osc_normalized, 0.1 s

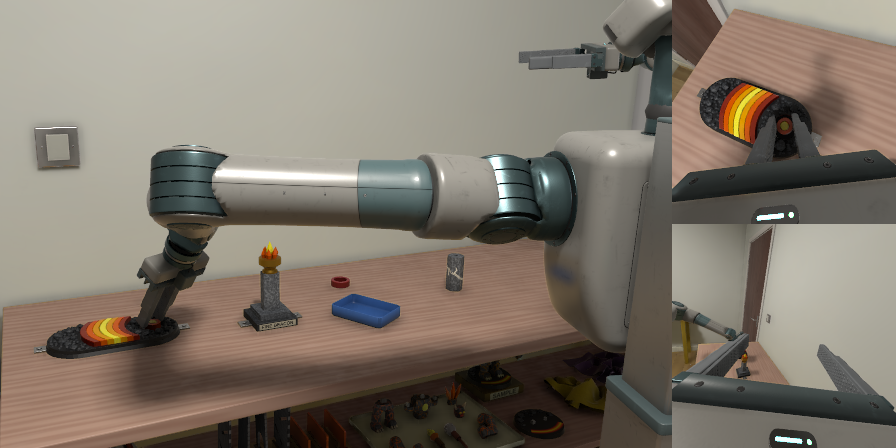R 556 -9 543, 26 96 -7, 96 -26 8, 128. L 458 785 34, 36 39 -85, 73 -68 0, 30. Base. Camera -807 608 552, 96 -15 -25, -15 -99 2

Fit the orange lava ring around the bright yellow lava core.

[0.000, 0.000, 0.000, 0.000, 0.000, 0.000, -1.00, 0.000, 0.000, 0.000, 0.000, 0.000, 0.000, 0.30, 0.000, 0.000, 0.000]
